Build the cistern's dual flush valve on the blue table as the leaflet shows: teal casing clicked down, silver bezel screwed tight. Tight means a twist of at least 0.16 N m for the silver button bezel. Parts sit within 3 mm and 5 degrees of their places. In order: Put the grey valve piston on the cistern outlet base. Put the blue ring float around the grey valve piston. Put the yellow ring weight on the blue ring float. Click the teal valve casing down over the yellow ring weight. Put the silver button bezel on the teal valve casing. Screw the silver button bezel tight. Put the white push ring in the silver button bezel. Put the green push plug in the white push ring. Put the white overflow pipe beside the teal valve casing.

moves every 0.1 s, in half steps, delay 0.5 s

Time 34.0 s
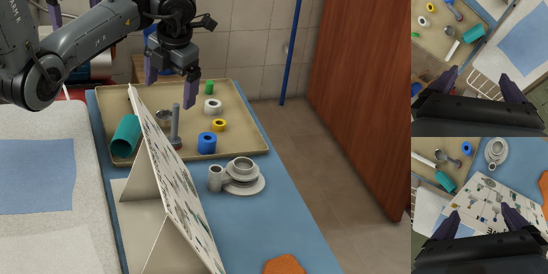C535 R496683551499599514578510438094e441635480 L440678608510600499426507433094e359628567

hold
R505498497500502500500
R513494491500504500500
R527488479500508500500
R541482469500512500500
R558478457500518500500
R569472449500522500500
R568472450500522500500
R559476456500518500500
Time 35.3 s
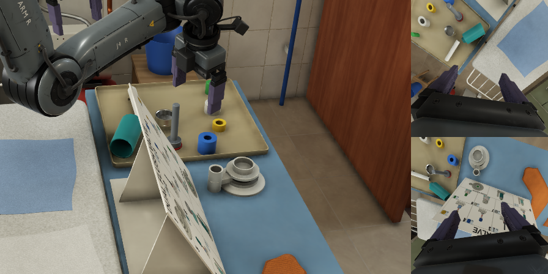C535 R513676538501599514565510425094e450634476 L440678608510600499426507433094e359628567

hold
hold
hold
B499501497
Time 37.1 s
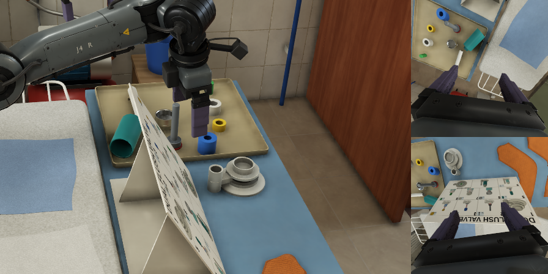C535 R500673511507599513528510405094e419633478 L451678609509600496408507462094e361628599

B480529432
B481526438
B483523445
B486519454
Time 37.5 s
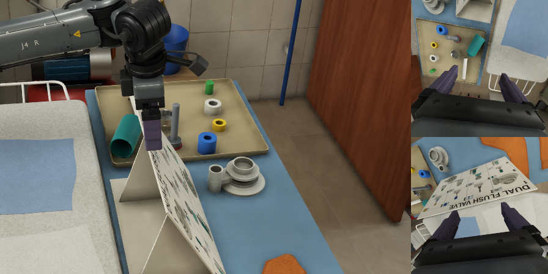C535 R483673501510599511505511401094e396633488 L458678608508600494401507485094e369628619

B489516463
B492511473
B495507483
hold
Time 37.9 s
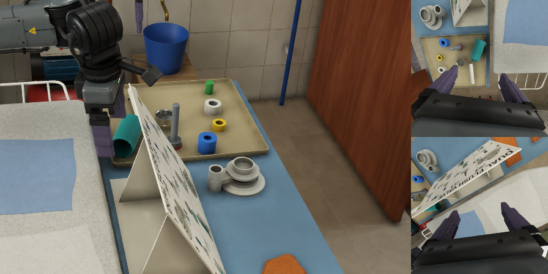C535 R467673496512599509485510402094e380633500 L464678605506600493400507504094e378628633

hold
hold
hold
hold
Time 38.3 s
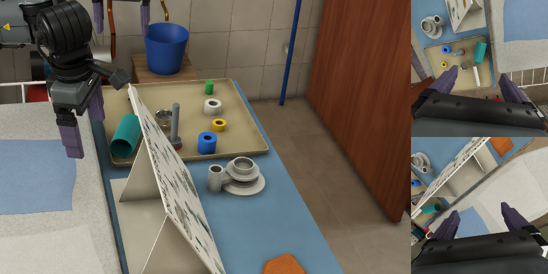C535 R461673494513599508477510403094e373633507 L467678604506600492401507513094e383628639

L503502500500512497500
L507502500502526496500
L513504498506548491500
L520506501508568487500
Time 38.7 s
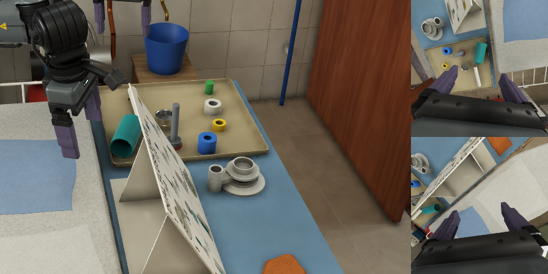C535 R460673494513599507477510403094e373633506 L467678604506600492401507513094e383628639

L523508501510586483500
L527510500515600480500
L529510499519604482500
L530510501522604482460
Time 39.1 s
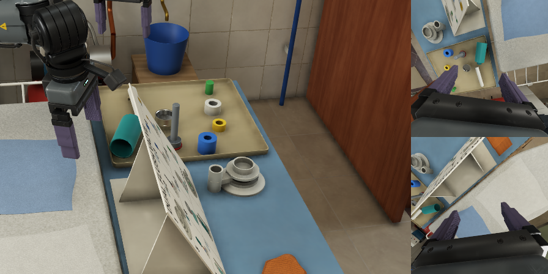C535 R460673494513599507477510403094e373633507 L469678604508599493406510534094e383628638

L530508501523604481460
L529510499525604483460
L530510501527604483500
L529508499530602484460
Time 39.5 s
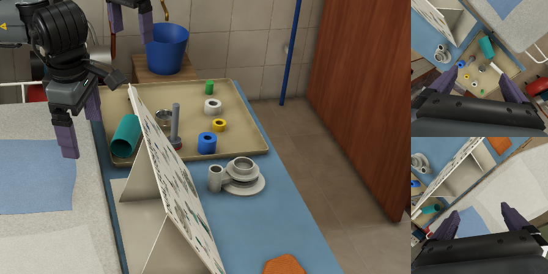C535 R460673494513599507477510403094e373633507 L474681604516599495454512588094e380628632

L528508502533602484500
L530510501536600485500
L529510497537600486500
L529508499540598487500
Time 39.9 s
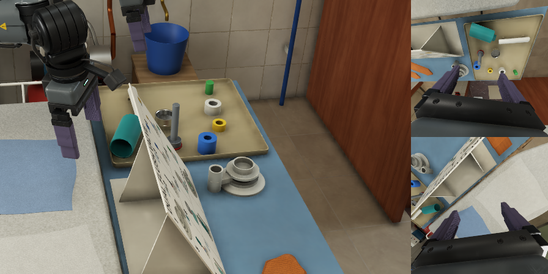C535 R460673494513599507477510403094e373633507 L480682604525597497523497597073e381628635

L526508499542598487500
L528510502545596488500
L529510499546596490500
L529508497548596488500
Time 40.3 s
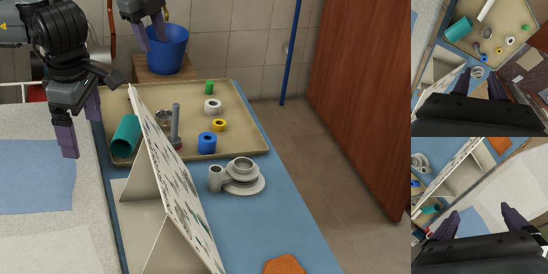C535 R460673494513599507477510403094e373633507 L487685604535594500586468540040e395625657

L528508498551594489500e641432521
L529508504554590489500
L524508500549578493500
L523506501543566495500
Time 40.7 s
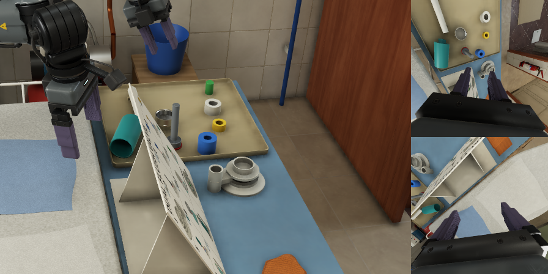C535 R460673494513599507477510403094e373633507 L493687604544590502582460459040e426612678

L513506501532548497500
L507504500519528496500
L503502500509514499500
hold
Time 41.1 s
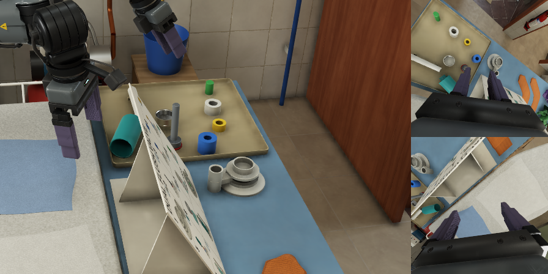C535 R460673494513599507477510403094e373634506 L500688604553585504533484407040e454599680

hold
hold
hold
hold
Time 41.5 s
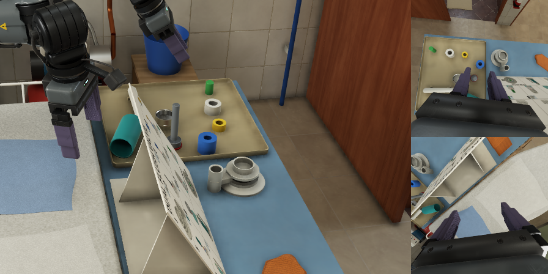C535 R460673494513599507477510403094e373634506 L502689604555583504508500400040e460596678

R500504500 L500504500
R500514500e501514502 L500514500e499516498
R500530500e500532500 L500530500e500532500
R500544500e501542502 L499544498e499544498
R500552500e501542509 L499552498e499548496
R500548500e500540507 L500548500e500544497
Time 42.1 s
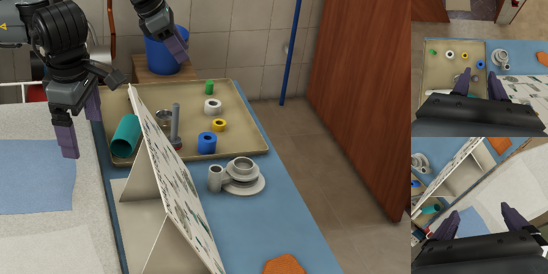C535 R460673494513599507477510403094e373634507 L502690604555583504507500400040e460596678

R500542500e500540503 L500542500e502540499
R502536499e499540498 L500538500e500538500
R500538500e500540497 L500538500e500540500
R500540500e499540498 L500540500e500540500
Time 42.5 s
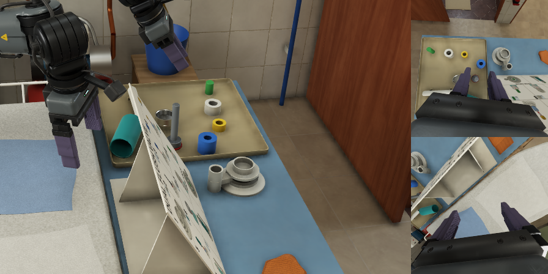C535 R460681494513599507477510403094e373642508 L502697604555583504507500400040e460605678

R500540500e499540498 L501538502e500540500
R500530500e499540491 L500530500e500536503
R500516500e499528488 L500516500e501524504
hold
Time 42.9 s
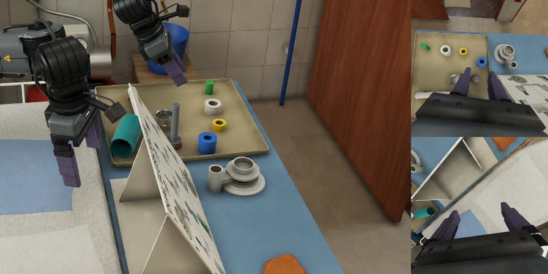C535 R460692494513599507477510403094e373650508 L502708604555583504507500400040e460614678

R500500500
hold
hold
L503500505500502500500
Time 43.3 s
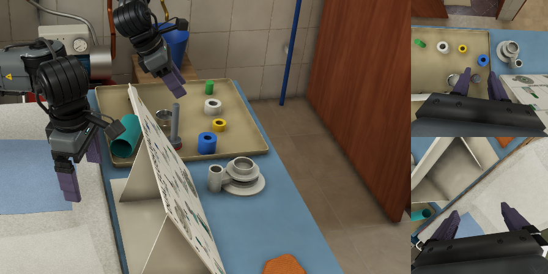C535 R460698494513599507477510403094e373659507 L502714604555583504508500400040e460621678

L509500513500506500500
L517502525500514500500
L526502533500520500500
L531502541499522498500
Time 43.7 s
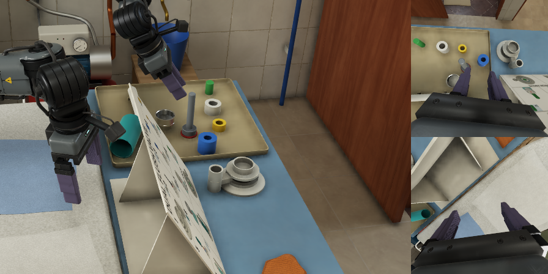C535 R460698494513599507477510403094e373658506 L502714604555583504507500400040e460621678

L531502544499522498500
L524502537499520498500
L517502525500516500500
L510502515500508500500
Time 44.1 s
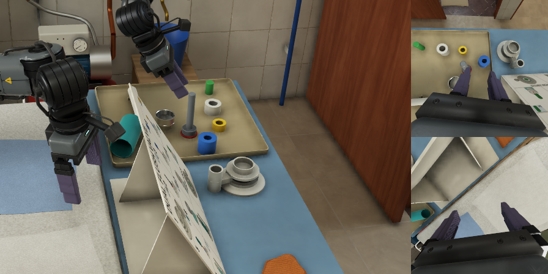C535 R460698494513599507477510403094e373658507 L505714608555583500500500400040e462614681

hold
hold
L500500500
hold
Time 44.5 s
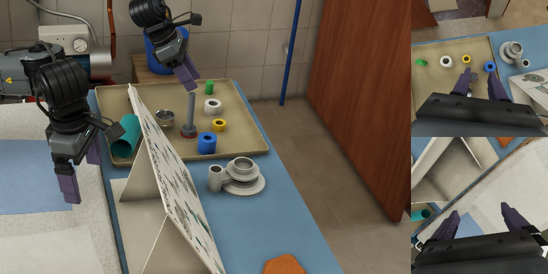C535 R460698494513599507477510403094e373658507 L510715617556583491484500401040e465605684

hold
L500508500
L502518499
R500500500 L502532499500502500500
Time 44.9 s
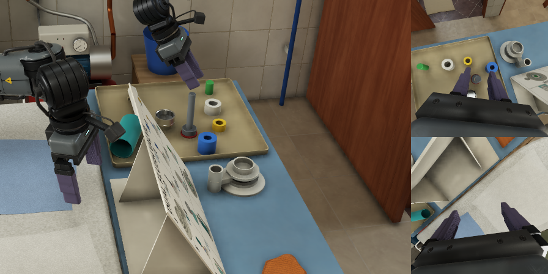C535 R460698494513599507477510403094e373658507 L511715618555583490482500402040e465604684

L500544500
L498550501
L497548500500500500460
L500534500
L502522499
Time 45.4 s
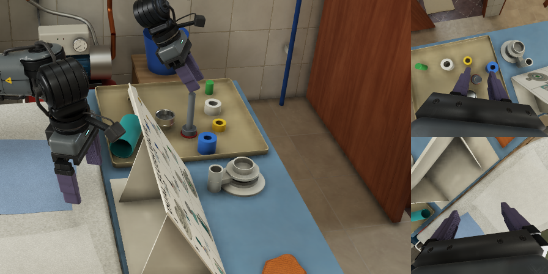C535 R460698494513599507477510403094e373658506 L512720618555583489481500402040e464608683

L501510502
hold
hold
hold
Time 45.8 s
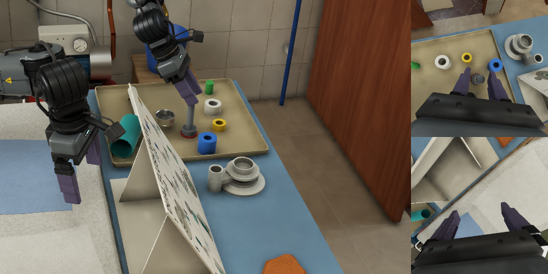C535 R460698494513599507477510403094e373658506 L511729618555583489481500402040e460616681

hold
L500500500
hold
hold
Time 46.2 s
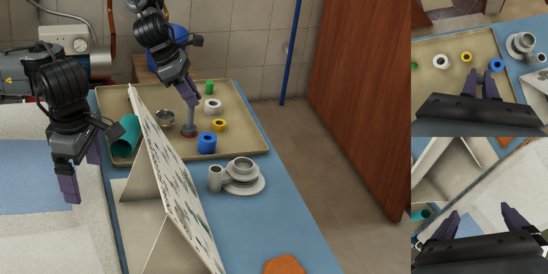C535 R460698494513599507477510403094e373658507 L512730618555583489481500402017e460617681

L500490500
L502476499
L504460495502502499500
L508450487
L521448471500504500500
L534454454498506501500
L544466437500506500500
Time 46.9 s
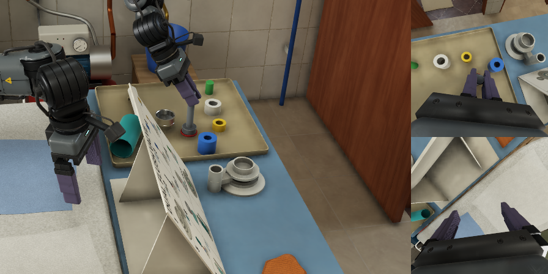C535 R460698494513599507477510403094e373658507 L512726618555583490481500402017e461615681

L551478423500508500500
L556486417500508500500
L559488417500506500500
L559488417500506500500
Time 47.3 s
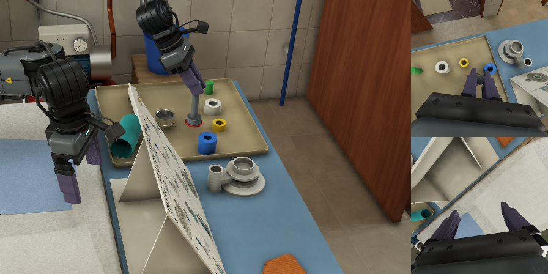C535 R460698494513599507477510403094e373658507 L516717612555583488478500402017e464610682

L557490418500508500500
L554494421500508500500
L548500430500506500500
L537506448500504500500
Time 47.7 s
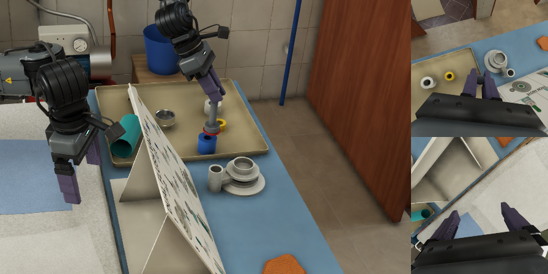C535 R460698494513599507477510403094e373658507 L528713594554583485473500404017e467621673

L525512466500504500500
L512514482
L504512492
L502508499
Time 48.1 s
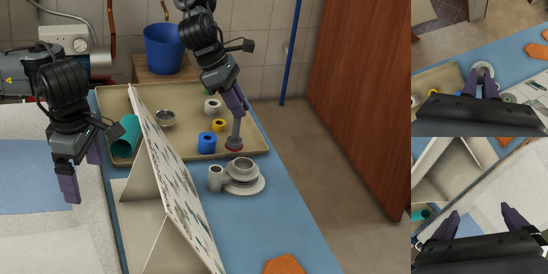C535 R460698494513599507477510403094e373658507 L540712577553583482468500405017e472630659

hold
hold
hold
L498502501
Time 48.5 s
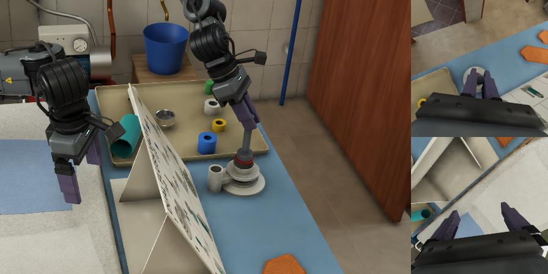C535 R460698494513599507477510403094e373658507 L544715572553583481466500406017e473633653

L497506500
L499508498
L500510500
L500510500
L500510500
L500510500
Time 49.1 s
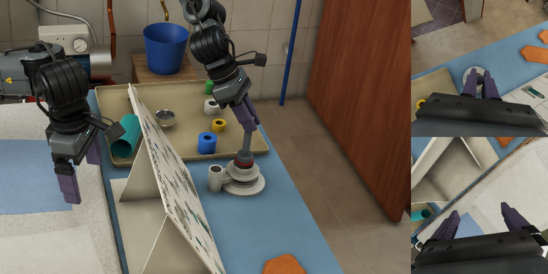C535 R460698494513599507477510403094e373658507 L544715573553583481466500406017e473633652

L501510502
L501510502
L500510500
L500508500500500500520
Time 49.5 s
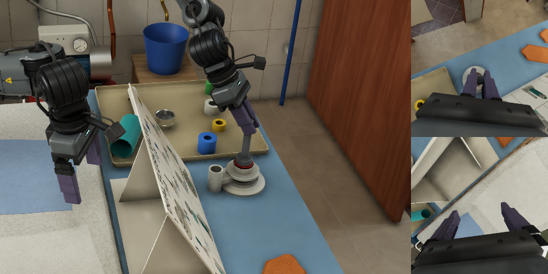C535 R460698494513599507477510403094e373658507 L544718572553583481466500406017e473634652

hold
hold
hold
hold
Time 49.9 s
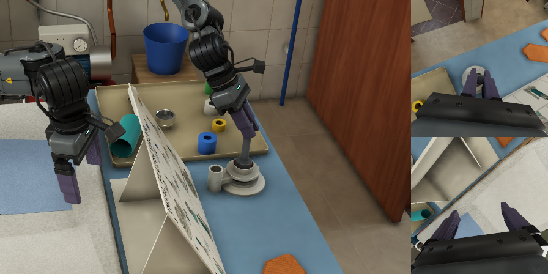C535 R460698494513599507477510403094e373658507 L544720572553583481466500406017e472635651

hold
hold
hold
hold
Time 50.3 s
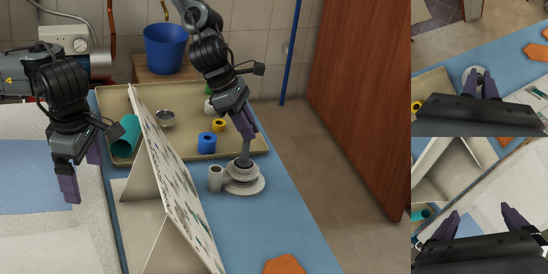C535 R460698494513599507477510403094e373658507 L544721572553583481466500406027e472635651

hold
L500488500
L498474501
L498456504
L496444508500498500500
L487450519500496500500
L475466534500496500532
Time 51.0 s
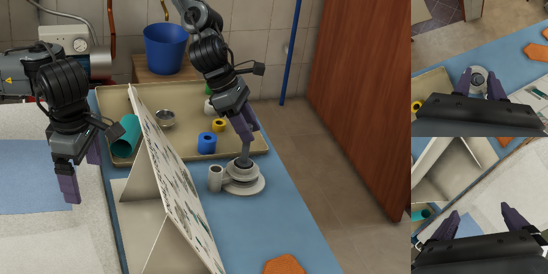C535 R460698494513599507477510403094e373658507 L544721572553583481466500406037e472635651

L462494554500496500500e481478553
L452520568500496500500
L445536575500494500500
L445542575
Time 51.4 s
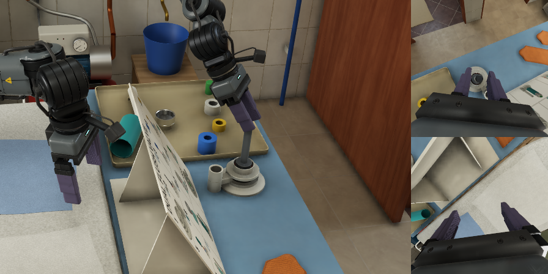C535 R460698494513599507477510403094e373658507 L543710574554582481467500405037e473630657

L451554566499496498500
L460564555499496498500
L474572536499496498500
L487572519
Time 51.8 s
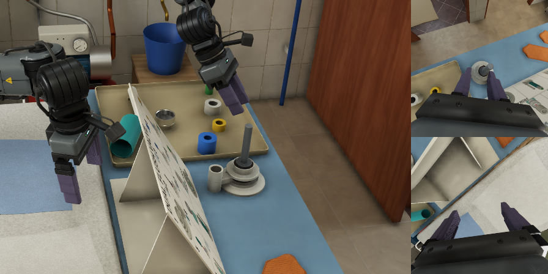C535 R460698494513599508477510403094e373659507 L532712588554582484471500404051e468624669

L493562507502498499500
L498546501502498499500
L502524499
L500510500
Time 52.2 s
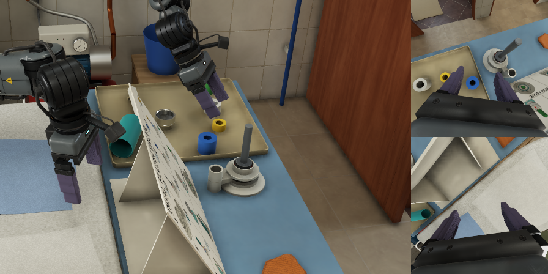C535 R460698494513599508477510403094e373659507 L524723599555582485474500404069e463624673

hold
hold
hold
L501510502
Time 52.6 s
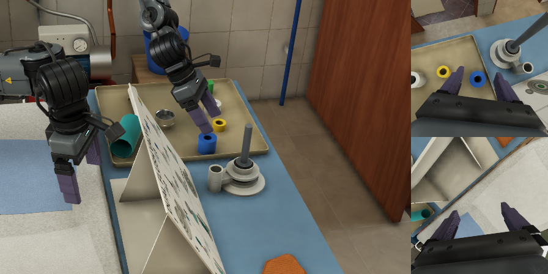C535 R460698494513599507477510403094e373658506 L523736601556582486475500403069e461631669

L501522502
L500538500
L500548500500500500460
L499542498500500500460
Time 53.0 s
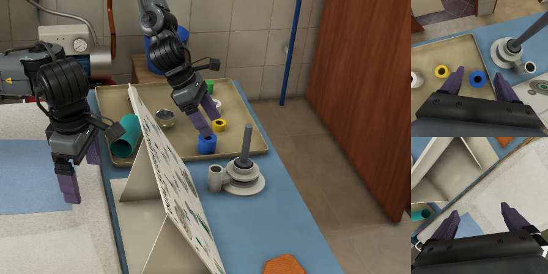C535 R460698494513599507477510403094e373659507 L523736601556582486475500403069e461631669

L499528498500500500460
hold
L498504501500500500460
L500500500500500500490
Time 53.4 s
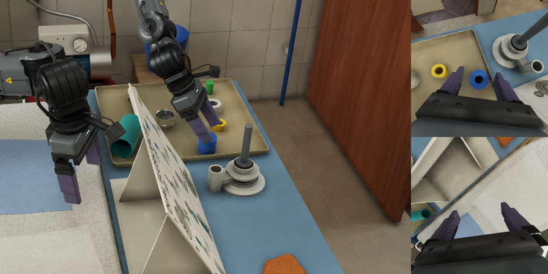C535 R460698494513599507477510403094e373659507 L523745601556582486475500403069e460635665

L500500500500500500490
L500500500500500500490
hold
hold
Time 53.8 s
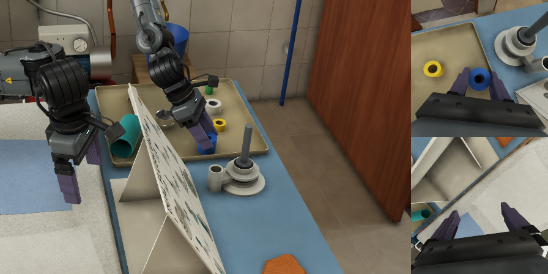C535 R460698494513599507477510403094e373658506 L523747601556582486476500403046e459638663

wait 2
L500488500
L500472500
L501450502
L502428499498502501500
L505412497498504501500
L510404490500504500500
L517406476500504500500
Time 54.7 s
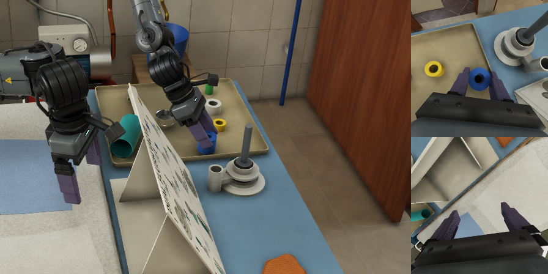C535 R460698494513599507477510403094e373659507 L523744601556582486475500403046e460636664

L527414459500504500500
L541424444500504500500
L549432434500504500500
L552434427501504502500
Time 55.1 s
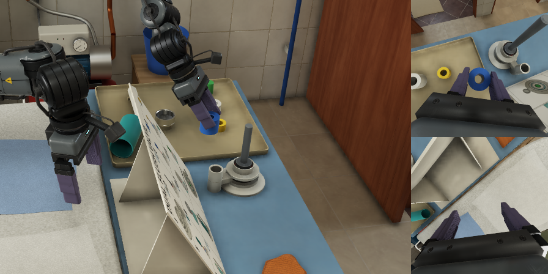C535 R460698494513599508477510403094e373659507 L524724600556582484473500404046e464624673

L551440430501504502500
L545458439500504500500
L536480450
L525506466500502500500
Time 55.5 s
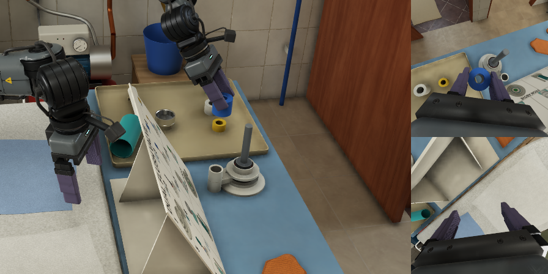C535 R460698494513599507477510403094e373659506 L532709589555581483470500404046e469622670

L514524478500504500500
L506528491
L502524499
L500514500
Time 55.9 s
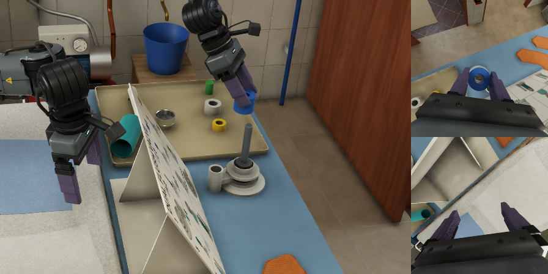C535 R460698494513599507477510403094e373659506 L542700576554582482468500405046e474627660

hold
hold
hold
L500502500
